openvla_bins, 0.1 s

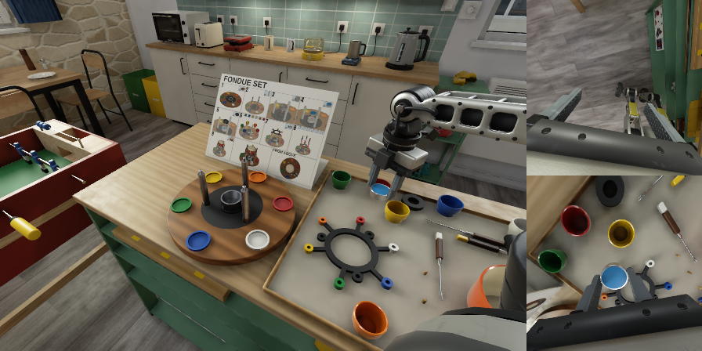R 289 29 600, 0 80 61, 53 51 -68, 45. L -436 196 107, 0 80 61, 82 -34 45, 110. Base. Head -34 37. Camera 507, 0 -80 -61

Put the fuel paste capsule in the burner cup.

107 126 129 128 127 126 81 128 128 128 128 128 128 255 128 128 128 128 128
